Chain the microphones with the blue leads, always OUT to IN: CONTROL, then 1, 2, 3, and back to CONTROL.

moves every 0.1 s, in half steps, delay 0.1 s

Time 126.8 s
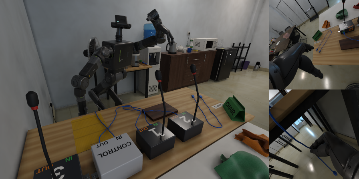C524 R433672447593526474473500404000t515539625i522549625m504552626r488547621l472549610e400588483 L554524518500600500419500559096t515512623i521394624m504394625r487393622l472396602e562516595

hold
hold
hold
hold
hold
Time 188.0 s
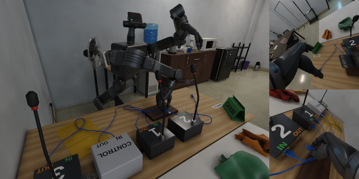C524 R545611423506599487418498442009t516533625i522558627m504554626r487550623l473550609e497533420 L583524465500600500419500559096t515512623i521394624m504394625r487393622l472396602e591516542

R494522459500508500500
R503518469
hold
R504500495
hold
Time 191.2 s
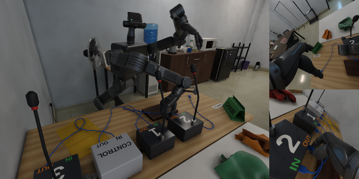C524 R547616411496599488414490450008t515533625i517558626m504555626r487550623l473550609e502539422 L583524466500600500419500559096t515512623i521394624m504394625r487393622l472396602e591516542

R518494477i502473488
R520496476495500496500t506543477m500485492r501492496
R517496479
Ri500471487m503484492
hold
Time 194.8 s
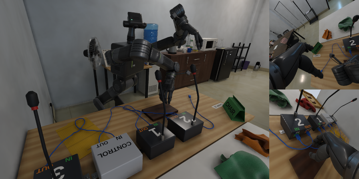C524 R555603439504599489454492411029t515525624i521569625m504569625r488569622l472571609e507524428 L583524466500600500419500559096t515512623i521394624m504394625r487393622l472396602e591516542

R542496557503456499500
R543498555503456499500
R545500556503456499500
R547500555501456498500
R546502554501456498500
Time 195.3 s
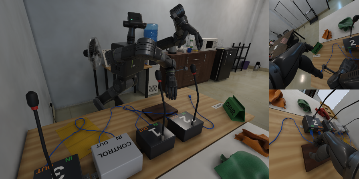C524 R565602453507599493489494401029t515525624i521569625m504569625r488569622l472571609e513523434 L583524466500600500419500559096t515512623i521394624m504394625r487393622l472396602e591516542

R546504552503456499500e520508516
R549504551502456501500e521514517
R551504552502456501500e520510516
R551506552503456499500
R550508549503458499500
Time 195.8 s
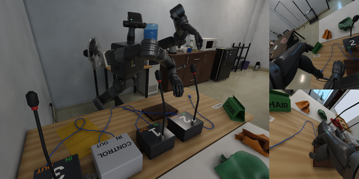C524 R577604465509600497525495403029t515525624i521569625m504569625r488569622l472571609e518525438 L583524466500600500419500559096t515512623i521394624m504394625r487393622l472396602e591515542

R550508547503456499500
R550508547502456501500
R550508547502456501500
R550510547502456501500
R553510546503456499500
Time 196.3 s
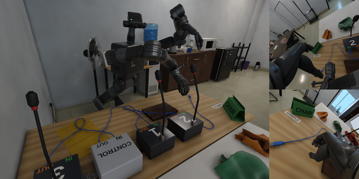C524 R590606477508600502558497418029t515525624i521569625m504569625r488569622l472571609e523527443 L583524466500600500419500559096t515512623i521394624m504394625r487393622l472396602e591515542

R551514545503458499500
R551516545502458501500
R552518544502456501500
R552520544502456501500
R550524543500456500500
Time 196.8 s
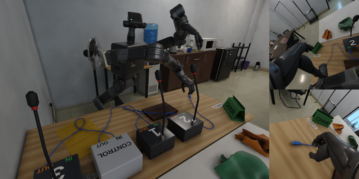C524 R604611489505600507585499447029t515525624i521569625m504569625r488569622l472571609e528533448 L583524466500600500419500559096t515512623i521394624m504394625r487393622l472396602e591515542

R544528541500458500500e518540520
R535528533500464500500e512552509
R523526524503472499500e504558500
R512516513e501540498
hold
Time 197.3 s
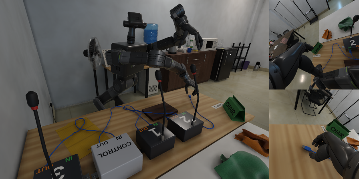C524 R613617497502600508597500475029t515525624i521569625m504569625r488569622l472571609e531543450 L583524466500600500419500559096t515512623i521394624m504394625r487393622l472396602e591515542

hold
R497498501500500500500
hold
hold
hold
hold
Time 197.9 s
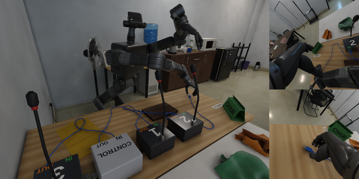C524 R613618497502600509597500475029t515525624i521569625m504569625r488569622l472571609e531543450 L583524466500600500419500559096t515512623i521394624m504394625r487393622l472396602e591515542

hold
R496498499
hold
R496498499
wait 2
R498508499
R496518499
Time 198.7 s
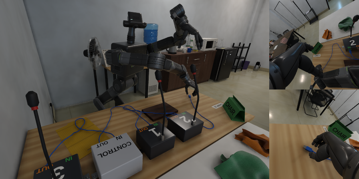C524 R613618497502600509597500475029t515525624i521569625m504569625r488569622l472571609e530543450 L583524466500600500419500559096t515512623i521394624m504394625r487393622l472396602e591515542

R496526499
R498524499t500502500i500497500m500497500r500497500l500497500
R498518499t500504500i500495500m500495500r500495500l500495500
R497514501t500504500i500495500m500495500l500495500
Rt500504500i500495500m500495500r500495500l500495500
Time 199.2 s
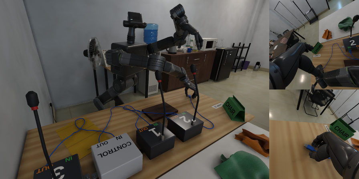C524 R613623496502600509597500475025t515527624i521566625m504566625r488567622l472568609e531546450 L583524466500600500419500559096t515512623i521394624m504394625r487393622l472396602e591515542

Rt500504500i500495500m500495500r500495500l500495500
Ri500495500m500495500r500495500l500495500
Rt499504500i500494500m500495500r500495500l500495500
Rt500499500i500499500m500495500r500495500l500495500
Rt500499500m500495500r500495500l500495500
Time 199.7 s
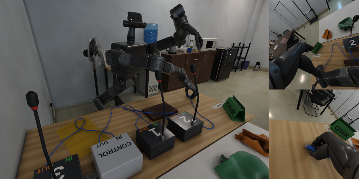C524 R613624496502600508597500475013t515531624i521560626m504559625r488559622l472560609e531547450 L583524466500600500419500559096t515512623i521394624m504394625r487393622l472396602e591515542

Rm500495500r500495500l500495500
Rt500502500i500498500m500500499
Rt500510497i500494498m500500499
Rt501518495i499490497m500497498r500498500l501499500
Rt502522493i499488496m500495498
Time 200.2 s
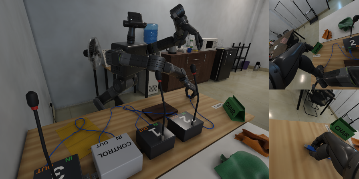C524 R613624496502600508597500475011t515531624i521558626m504556625r488553622l472554609e531547450 L583524466500600500419500559096t515512623i521394624m504394625r487393622l472396602e591515542

R496490500l500499500
R492472499500504500500m501494498
R478454496500514500500i499487495r500498499l500499500
R457442490500528500500t502520493i499486495r500497499l500499500
R437446480500538500500
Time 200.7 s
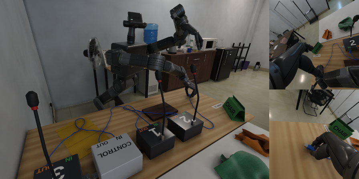C524 R611620496502600509596500472009t516533624i521559626m504555625r488552622l472553609e530544449 L583524466500600500419500559096t515512623i521394624m504394625r487393622l472396602e591515542

R426454474500542500500
R422464468500544500500
R419470465500544500500
R417476464499544502500
R416480461499544502500
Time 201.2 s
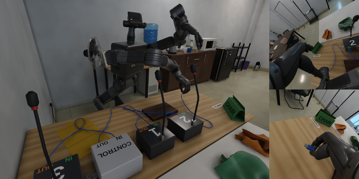C524 R595610490506600508582500442009t516533624i521558626m504555625r487551622l472552609e524536442 L583524466500600500419500559096t515512623i521394624m504394625r487393622l472396602e591515542

R418484458499544502500
R420486456499544502500
R421488455499544502500
R421488455499544502500
R420490452499546502500
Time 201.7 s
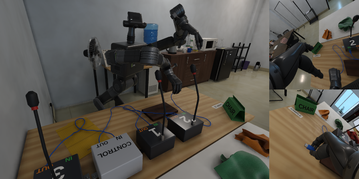C524 R574606479508600505553500415009t516533624i521558626m504555625r487551622l472552609e516533434 L583524466500600500419500559096t515512623i521394624m504394625r487393622l472396602e591515542

R422490453499544502500
R424492453499544502500
R424494452499544502500e466480476
R425494450499544502500e465466480
R425494450497544501500e465454484
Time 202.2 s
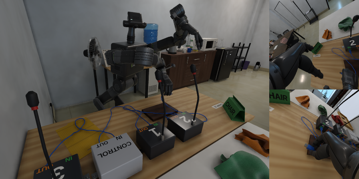C524 R558605468509600502523500403009t516533624i521558626m504555625r487551622l472552609e510532429 L583524466500600500419500559096t515512623i521394624m504394625r487393622l472396602e591515542

R425494450499544502500e460462482
R425494450499544502500
R426494448500544500500
R426496448499544502500
R428494447499544502500
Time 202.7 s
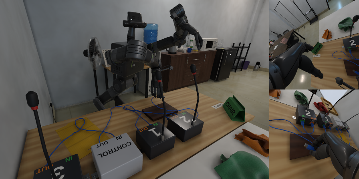C524 R540603455509600499487500401009t516533624i521558626m504555625r487551622l472552609e499525423 L583524466500600500419500559096t515512623i521394624m504394625r487393622l472396602e591515542

R428496447499544502500
R428496447498544499500
R428496447498544499500
R428494447499544502500e424502479
R430496447499544502500
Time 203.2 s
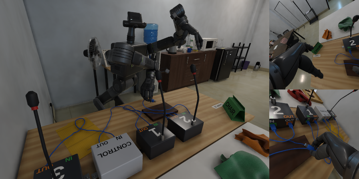C524 R523603442508600495452500412009t516533624i521558626m504555625r487551622l472552609e482527416 L583524466500600500419500559096t515512623i521394624m504394625r487393622l472396602e591515542

R431496446499544502500
R431496446500544500500
R431496446500542500500
R431498446499542502500
R429498445499538502500
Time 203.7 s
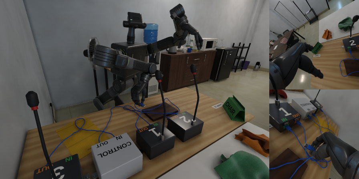C524 R506603428505600494424500435009t516533624i521558626m504555625r487551622l472552609e461529412 L583524465500600500419500559096t515512623i521394624m504394625r487393622l472396602e591516542

R428498442499532502500e405518508
R423498438498522499500e394528515
R415498431
R407500425
R404498420
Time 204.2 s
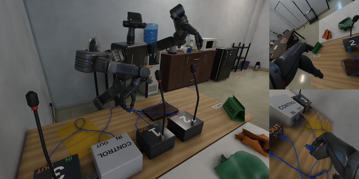C524 R488603413504600493411500454009t516533624i521558626m504555625r487551622l472552609e436536415 L583524466500600500419500559096t515512623i521394624m504394625r487393622l472396602e591516543

R404500420
R406500421
R406502421
R405502418e433528551
R406502417
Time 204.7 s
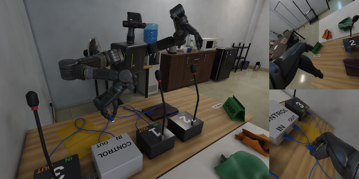C524 R466604394504600493411500454009t516533624i521559626m504555625r488551622l472552609e411549427 L583524466500600500419500559096t515512623i521394624m504394625r487393622l472396602e591516543

R408502417
R408506415
R411510414
R413514413e489504513
R422520414e499504502
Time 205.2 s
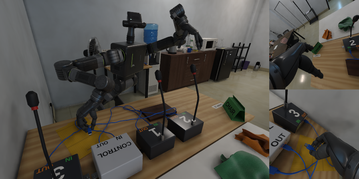C524 R443606374504600493411500454009t517533624i521559626m504554625r488550621l472552609e401552436 L583524466500600500419500559096t515512623i521394624m504394625r487393622l472396602e591516543

R434526417e511500489
R455532423e521492478
R479532438
R498528454
R506518472
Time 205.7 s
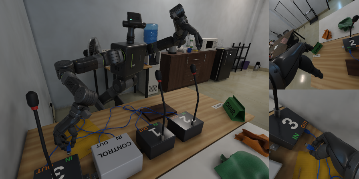C524 R428614354503600493411500454009t517533624i521559626m504554625r488550621l472552609e405551432 L582524466500600500419500559096t515512623i521394624m504394625r487393622l472396602e591516543

R507508488
hold
hold
hold
hold
hold
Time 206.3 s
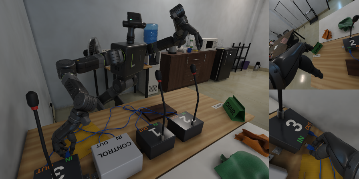C524 R429616351503600492411499454009t517533624i521559626m504554625r488550621l472552609e406550431 L583524466500600500419500559096t515512623i521394624m504394625r487393622l472396602e591516543

R503496503
hold
hold
R501498503
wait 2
R503496499499494504500
R505496498500490506500
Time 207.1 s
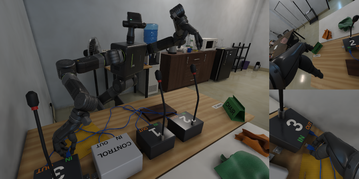C524 R430616351503600492411499454009t517533624i521559626m504554625r488550621l472552609e407550431 L583524466500600500419500559096t515512623i521394624m504394625r487393622l472396602e591516543

R508496497499486508500
R508496497499486508500
R507496494
R505498493
R505498493
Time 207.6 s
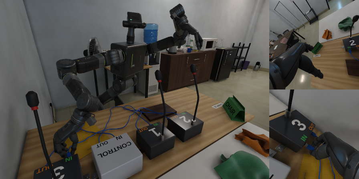C524 R431616350499600492416494446009t517533624i521559626m504554625r488550621l472552609e408549430 L583524466500600500419500559096t515512623i521394624m504394625r487393622l472396602e591516543

R505498493
R505496493
R505496493
hold
hold
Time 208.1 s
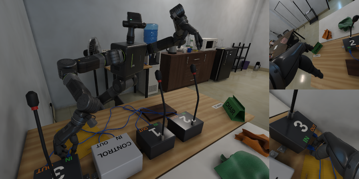C524 R432616348498600492416494446009t516533624i521559626m504555625r488550621l472552609e409549429 L582524466500600500419500559096t515512623i521394624m504394625r487393622l472396602e591516543

hold
R508496495498498499500t503531486i499480492m500491496l500499500
R514496491t504540480i499475489m500488495
R518494488t505540479m501488494r500499500
R523494485497496497500t506540479i499474488m502487494r500498500l500499500
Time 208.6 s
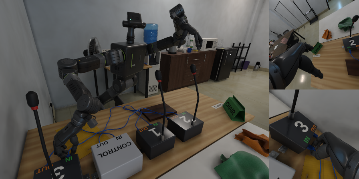C524 R432616347498600492416494446008t514535624i519559626m503555626r487550622l472551609e410548428 L582524466501600500419500559096t515512623i521394624m504394625r487393622l472396602e591516543

R524494483t506540478i500472488m502486493r500497500
R527494480
R532494478495496496500
R536494478495494496500t506541478i498472487m501485493l500499500
R536494478
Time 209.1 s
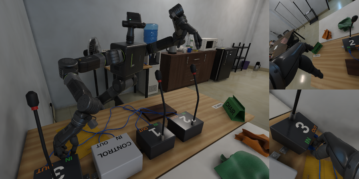C524 R433616346498600491416494446008t514535624i521559627m504556626r487550623l472550609e412548426 L581524466501600500419501559096t515512623i521394624m504394625r487393622l472396602e591516542

hold
Rr502492496
hold
hold
R521496489498496495500
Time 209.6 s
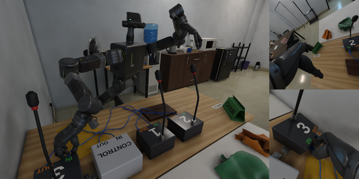C524 R433616346498600492416494446007t515535624i521559627m504555626r488547622l472549609e413547426 L582524466501600500419501559096t515512623i521394624m504394625r487393622l472396602e591516542

R512496496497496497500
R503496503498498499500
R497498507500500500500
R498498506
hold
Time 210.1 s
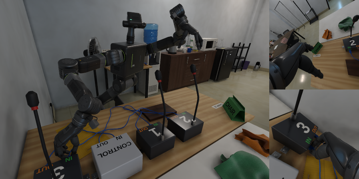C524 R433616346497600492416493446007t517534624i522559627m505554626r488546621l472549609e411548427 L583524466500600500419500558096t515512623i521394624m504394625r487393622l472396602e591516543

hold
hold
Rt503541479r500497498
Rt501531486i498481491m499492495r499503500l499505501
R499498502t499508497i499498497m499506499r499515502l499512501
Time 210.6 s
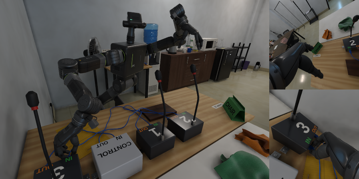C524 R433616346498600492416494445007t518534624i522559627m505554626r488546621l472551609e411548427 L583524466500600500419500559096t515512623i521394624m504394625r487393622l472396602e591516543

R499496504t497492500i500510499m499513499r499520502l500516500
Rt497489500i499509499m500512500r500516500l501516500
R496492505t497489500i499508499m500510500r501510499l501510499
R494480510t499495500i499503500m500504500l501505499
R487464523t500499500m500501500r500503500
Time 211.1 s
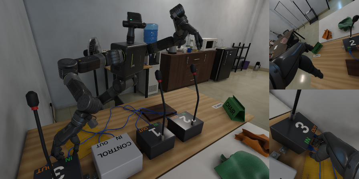C524 R432615347498600492416494446031t514524624i521570625m504569625r488568621l472570609e410548428 L582524465500600500419500559096t515512623i521394624m504394625r487393622l472396602e591516543

R472448545499496502500i500499500l500501500e452524546
R456444564500492504500
R440450578500490504500t500501500
R428464582500488506500
R416480579500488506500e433526596
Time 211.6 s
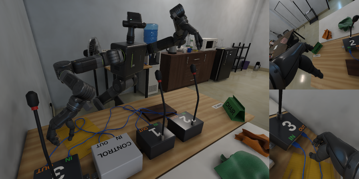C524 R423604359496600492419492442029t515524624i521569625m504569625r487569621l472571609e399553439 L582524466500600500419500559096t515512623i521394624m504394625r487393622l472396602e591516543

R411496571500488506500e442524600
R411518560500488506500e453520593
R415534549500488506500e463512584
R431548535500490504500e476508563
R448550523500492504500e486508542
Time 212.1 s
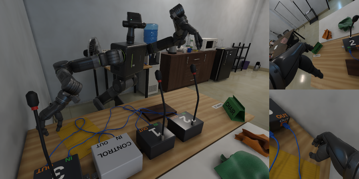C524 R401609374492599491427487433029t515525624i521569625m504569625r487569621l472571609e384558465 L582524466500600500419500559096t515512623i521394624m504394625r487393622l472396602e591516543

R469544514e494506521
R484534509499496502500e496508516
R493520506
hold
hold
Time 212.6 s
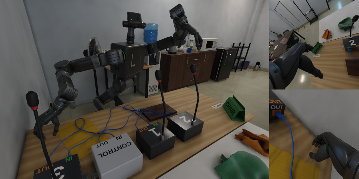C524 R396616376491599490429486431029t515525624i521569625m504569625r487569621l472571609e383559469 L582524466500600500419500559096t515512623i521394624m504394625r487393622l472396602e591516543

hold
R502508501
R502520501
R502528501
R502528501
R502522501
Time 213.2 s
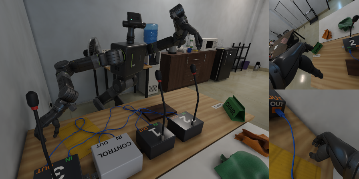C524 R396621376491599490429487431029t515525624i521569625m504569625r487569621l472571609e383560468 L582524466500600500419500559096t515512623i521394624m504394625r487393622l472396602e591516543

R503516503
R508506512
R517502522e495478502
R521502529e494476504
R524500533t500497501e495484507
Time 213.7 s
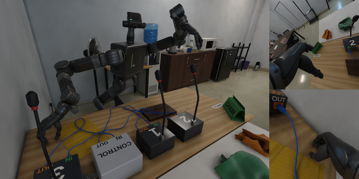C524 R397623378491599490429486431027t515527624i521569625m504569625r487569621l472571609e383559468 L582524466500600500419500559096t515512623i521394624m504394625r487393622l472396602e591516543

R523500535t500496501e497488507
R521500534e497476503
R521500534t500494501e497476503
R521500536e497474501
R521500536t500494501e499470497
